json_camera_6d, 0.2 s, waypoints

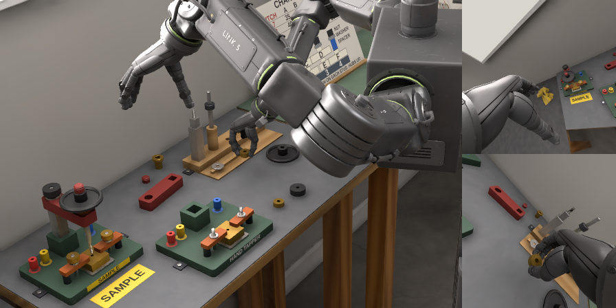R 34 -6 1871, 7 86 50, -85 -21 48, 19, tips 13 23 104, 20 55 106, 5 55 105, -9 35 47, -18 35 43. L -115 -86 1242, 7 86 50, 96 7 -26, 81, tips 13 10 103, 18 -89 104, 3 -90 105, -11 -90 102, -24 -88 86. Base. Camera 1010, -7 -86 -50
{"right": {"position": [0.034, -0.006, 1.871], "rotation": [-0.518, 0.462, -0.720, -0.853, -0.209, 0.479], "gripper": 0.019, "thumb": [0.013, 0.023, 0.104], "index": [0.020, 0.055, 0.106], "middle": [0.005, 0.055, 0.105], "ring": [-0.009, 0.035, 0.047], "little": [-0.018, 0.035, 0.043]}, "left": {"position": [-0.115, -0.086, 1.242], "rotation": [0.258, -0.500, 0.827, 0.964, 0.074, -0.256], "gripper": 0.081, "thumb": [0.013, 0.010, 0.103], "index": [0.018, -0.089, 0.104], "middle": [0.003, -0.090, 0.105], "ring": [-0.011, -0.090, 0.102], "little": [-0.024, -0.088, 0.086]}, "base": [0.000, 0.000, 0.000]}

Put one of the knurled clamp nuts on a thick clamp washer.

{"right": {"position": [0.017, 0.023, 1.805], "rotation": [-0.304, 0.493, -0.815, -0.950, -0.099, 0.295], "gripper": 0.005, "thumb": [0.014, 0.037, 0.100], "index": [0.019, 0.046, 0.103], "middle": [0.005, 0.048, 0.103], "ring": [-0.009, 0.035, 0.047], "little": [-0.018, 0.035, 0.043]}, "left": {"position": [-0.115, -0.086, 1.242], "rotation": [0.258, -0.498, 0.828, 0.964, 0.072, -0.257], "gripper": 0.081, "thumb": [0.013, 0.010, 0.103], "index": [0.018, -0.089, 0.104], "middle": [0.003, -0.090, 0.105], "ring": [-0.011, -0.090, 0.102], "little": [-0.024, -0.088, 0.086]}, "base": [0.000, 0.000, 0.000]}
